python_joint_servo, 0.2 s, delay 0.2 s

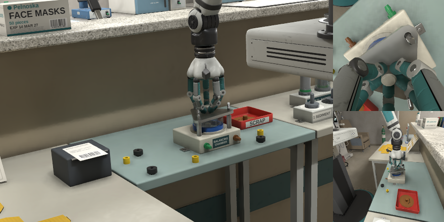R joints -2 46 108 0 26 3, 554 17 114, 0 0 -100, 100 -2 0, 16, tips 0 -16 146, 16 -5 147, 10 13 146, -9 13 147, -15 -5 147. Torso joints 799. Base. Camera -678 972 532, 81 -53 -26, -56 -82 -6
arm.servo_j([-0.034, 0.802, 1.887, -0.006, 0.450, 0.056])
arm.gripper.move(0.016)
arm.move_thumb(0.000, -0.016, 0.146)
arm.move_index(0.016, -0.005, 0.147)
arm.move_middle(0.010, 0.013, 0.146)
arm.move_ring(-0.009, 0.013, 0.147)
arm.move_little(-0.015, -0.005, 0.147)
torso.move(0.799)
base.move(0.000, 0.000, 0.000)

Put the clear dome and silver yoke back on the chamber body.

arm.servo_j([-0.041, 0.805, 1.886, -0.006, 0.449, 0.063])
arm.gripper.move(0.002)
arm.move_thumb(0.000, -0.006, 0.141)
arm.move_index(-0.002, -0.001, 0.137)
arm.move_middle(0.000, 0.000, 0.138)
arm.move_ring(0.000, 0.000, 0.138)
arm.move_little(0.000, 0.000, 0.138)
